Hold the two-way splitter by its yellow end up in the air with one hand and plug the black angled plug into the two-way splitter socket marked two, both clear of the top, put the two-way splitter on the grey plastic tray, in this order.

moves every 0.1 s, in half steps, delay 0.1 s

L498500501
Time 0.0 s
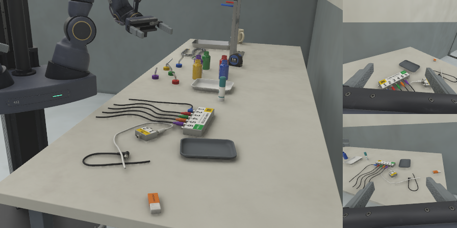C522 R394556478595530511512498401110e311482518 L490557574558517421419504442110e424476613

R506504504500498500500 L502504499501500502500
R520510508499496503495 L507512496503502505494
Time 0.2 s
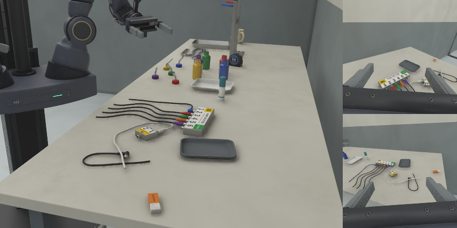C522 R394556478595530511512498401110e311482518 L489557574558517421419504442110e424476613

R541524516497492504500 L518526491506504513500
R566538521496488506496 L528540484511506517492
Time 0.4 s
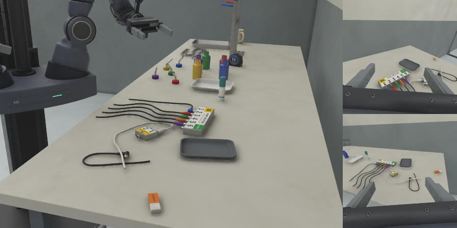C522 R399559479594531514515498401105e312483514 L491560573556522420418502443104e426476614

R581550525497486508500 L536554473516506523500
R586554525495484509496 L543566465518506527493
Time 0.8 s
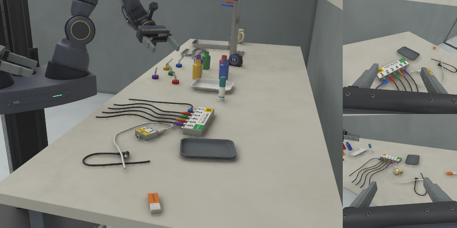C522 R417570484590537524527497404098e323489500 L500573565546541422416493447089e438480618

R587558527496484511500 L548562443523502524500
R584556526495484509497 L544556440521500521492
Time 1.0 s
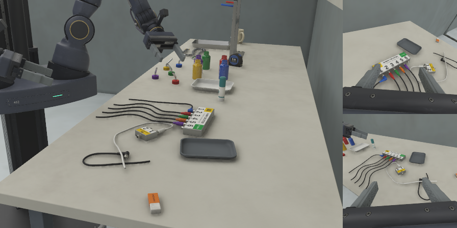C522 R427577487586541529534497406094e332493494 L506580558541552425416490447081e446482619

R580554523495484509500 L540550436521498516500
R578554522495482509496 L536544429520496514493
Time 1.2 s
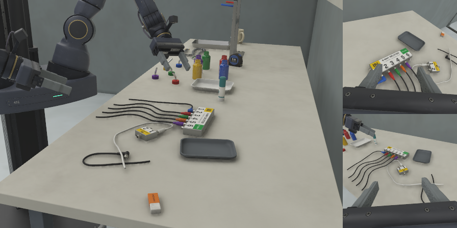C522 R436583489583545534540497408091e340497489 L511586551538560430417489446073e453486618

R578556522495482509500 L531536422518492514500
R579556521495484509496 L527530418517490512492
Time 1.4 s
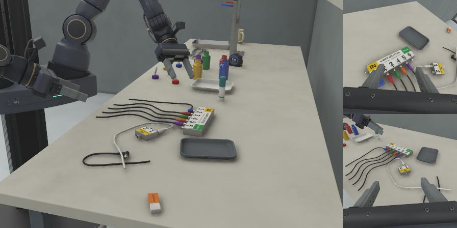C522 R443587491580547538545497411087e345500488 L513590545536565433418488444066e457487617

R579556521495484509500 L520526414516488510500
R577556520495482509497 L515522412515488508493e542524431
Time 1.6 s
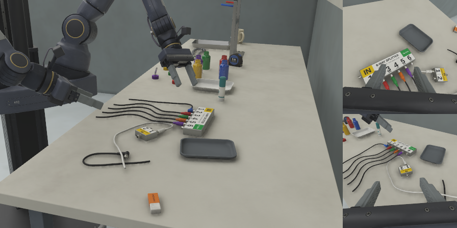C522 R452594493575551542550497414083e355505486 L516593536536571439421488440058e463491614

R573554518495484509500 L506516412515486508500e525514414
R572554516495484509497 L498510414512484507495e516514414
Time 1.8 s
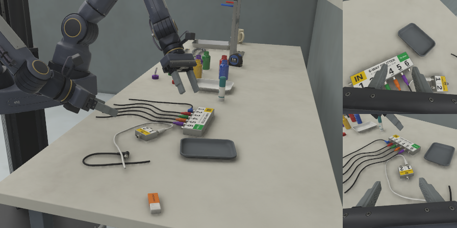C522 R460600495570554547556498417080e365511486 L518596526536575445424489436051e468494607

R568550516495484509500 L491504422510484506500
R558544514497486508500 L489502436509486505500
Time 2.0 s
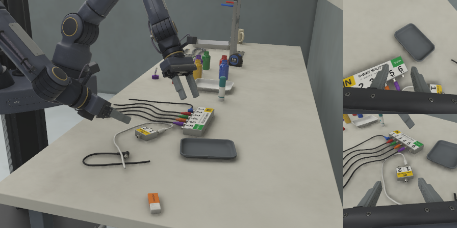C522 R470607497564558551563499422077e379520489 L517597515537579452430490430046e470496594

R540530509498492505500 L490500456506490504500
R525518506497494504500 L491498473503494501500
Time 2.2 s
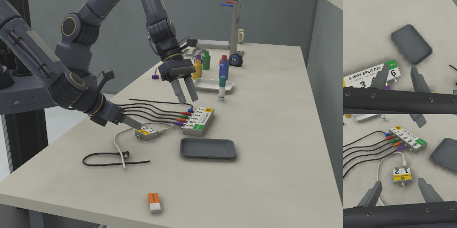C522 R475611498560559553566500425077e385525490 L516598510538581456433491427046e471497590

R512510503 L492498484502496499500
R503502501
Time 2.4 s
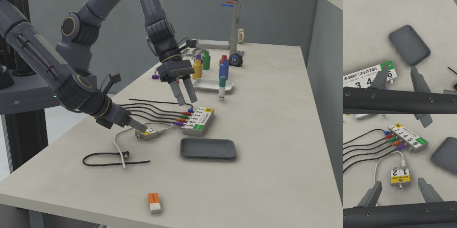C522 R477612498559560553567500426077e387527491 L516598508538582457434492425046e470497588

L497498499500500500500
hold
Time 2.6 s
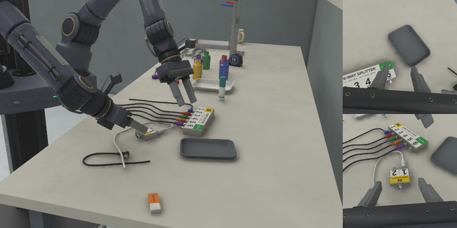C522 R477612498559560553567500426077e387527491 L515598508538582457434492425046e471498587

hold
hold
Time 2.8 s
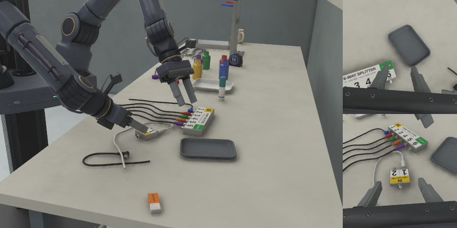C522 R477612498559560553567500426077e387527491 L516598508538582457434492425046e471498588

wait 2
R496498500 L496496502
hold
L496496502
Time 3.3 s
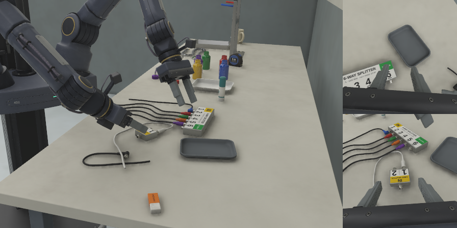C522 R477612498559560553567500426077e387527491 L515597508538582457434492425046e471497588

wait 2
R500502504500500500489
R504508507
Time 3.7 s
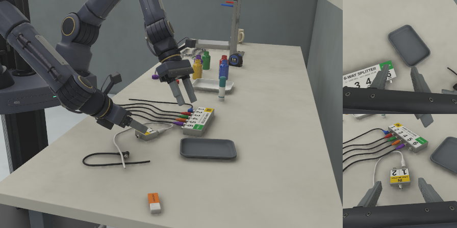C522 R477612498559560553567500426077e387527491 L515597508538582457434492425046e470497588

R508520512
R512528514499498498500
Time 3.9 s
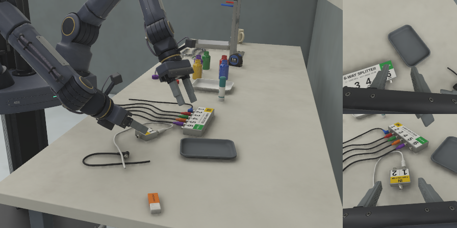C522 R478614499559560553567500426066e388529492 L515597508538582457434492425046e470497588

R514528515
R512522514
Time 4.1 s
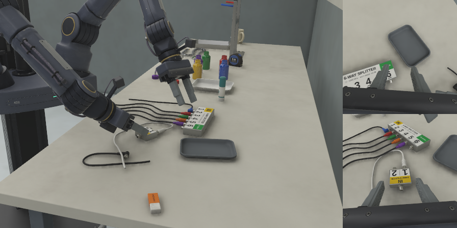C522 R480617501559560554567500426066e390532492 L515597508538582457434492425046e470497588

R511516513
R509510509
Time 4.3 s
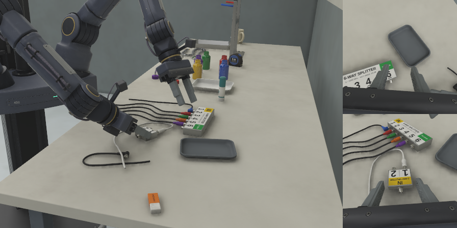C522 R481619502559560554567500426066e390533492 L515597508538582457434492425046e470497588

R504506507
R501502506
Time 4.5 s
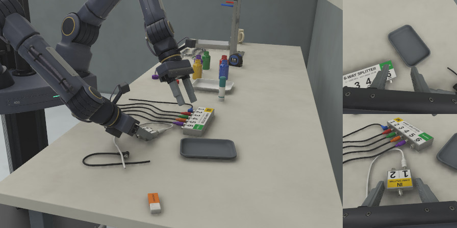C522 R482621503559560554567500426066e391534493 L515597508538582457434492425046e470497588

hold
hold
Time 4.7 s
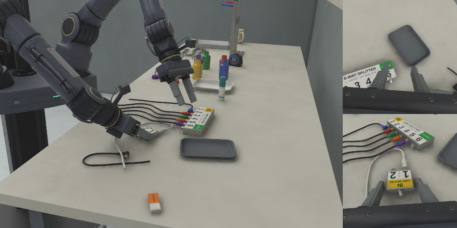C522 R482621503559560554567500426066e392535493 L515597508538582457434492425046e470497588

R497498499502500499460
R497498499502500499460
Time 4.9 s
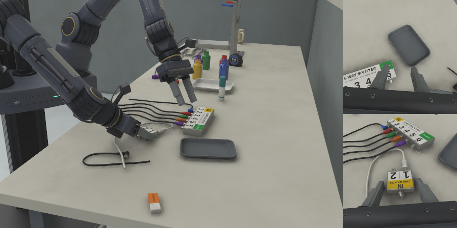C522 R483621504559560554567500426066e392535493 L515597508538582457434492425046e470497588

R498498501500500500460
hold
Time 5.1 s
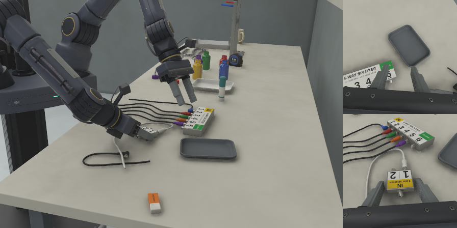C522 R482621503559560554567500426066e392535492 L515597508538582457434492425046e470497588

R498498501500500500460
R497498499500500500490
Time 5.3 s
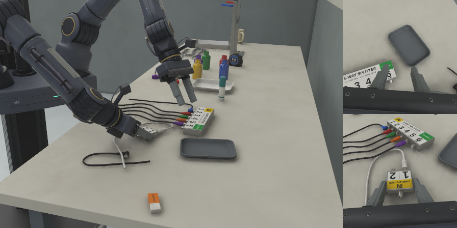C522 R483621504559560554567500426054e392535493 L515597508538582457434492425046e470497588

R497498499499500498490
R498498501499500498490
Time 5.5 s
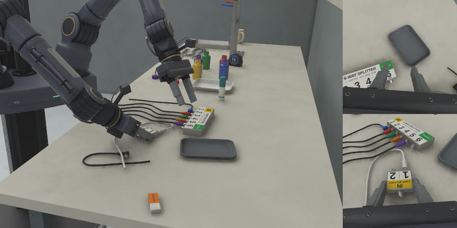C522 R483621503559560554567500426054e392535493 L515597508538582457434492425046e470497588

hold
hold
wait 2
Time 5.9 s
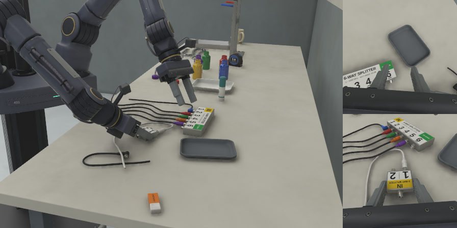C522 R483621503559560554567500426054e392535493 L515597508538582457434492425046e470497588

hold
R494496496 L490502494502496504500
R488494493 L481504485504492507500
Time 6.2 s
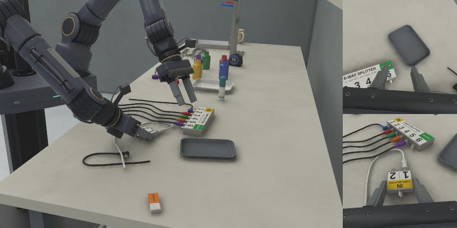C522 R482621503559560554567500426054e392535492 L515598507538582458435491425046e471498587

R480488486 L464510471506484513500
R474482484 L450516462511478517500
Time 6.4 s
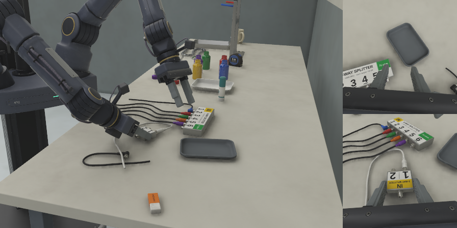C522 R481620502559560554567499426054e390533492 L512599505536585461439490421046e471499584

R468472480 L442518455513474522500
R464462482 L437518453514472524500
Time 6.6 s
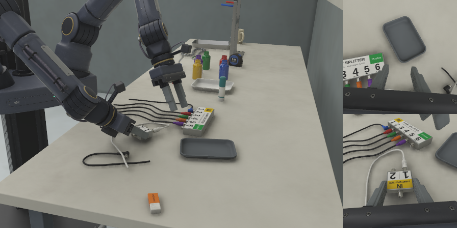C522 R478618500560560554567499426054e388531490 L506601500533589469448490415046e471501579

R458452487498500501500 L432518451513472522500
R453448490496502500500 L426518449513472522500
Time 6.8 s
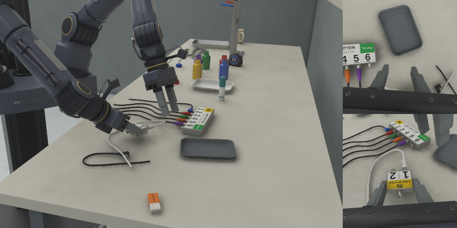C522 R474613498559560553567499426054e384525490 L499603495528593477458490410046e471504572

R446450491493504499500 L426518449511472523500
R441456493488504499500 L425518448511474523500
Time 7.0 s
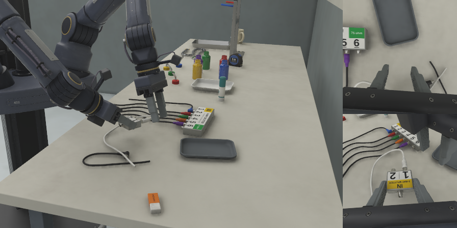C522 R468608497561561551566497425054e379518490 L491605489521596484469491405046e470507565

R433460495481506498500e448426517 L423518447513474522500
R425466497475510499500e440424523 L422518445513474522500
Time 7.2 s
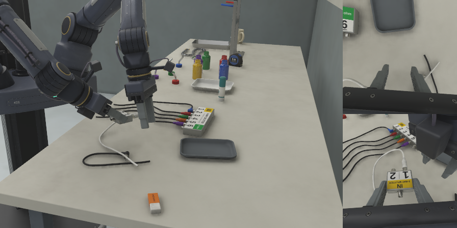C522 R461603496562564545564491424054e373510491 L483607483514599491479494402046e469512557

R423468498473510500500 L429516450510476520500
R420468497473510500500 L436512456509478518500
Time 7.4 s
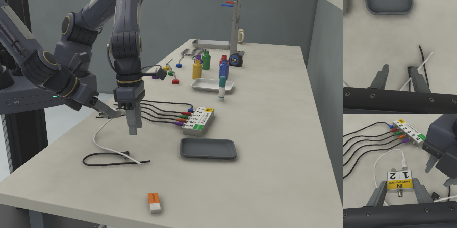C522 R453600496564568535561483422054e365502494 L475609478507600496488497401046e466517551

R427472496477510498500 L453508467506484513500
R440478496481508498500 L472504480504492507500
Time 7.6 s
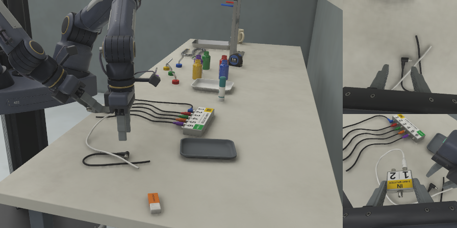C522 R445597496566571526557476422054e357496496 L469610474502600499495499400046e464520546

R459484498487504500500 L489502492502496504500
R475490499491502500500
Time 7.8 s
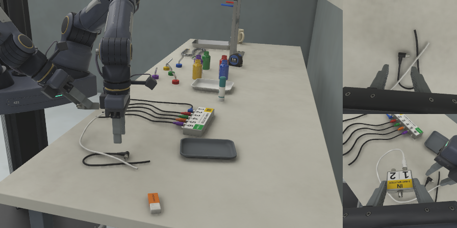C522 R441596495566572522556472422054e354495497 L468611472501600500497500400046e464521545

R488494499496502500500
hold
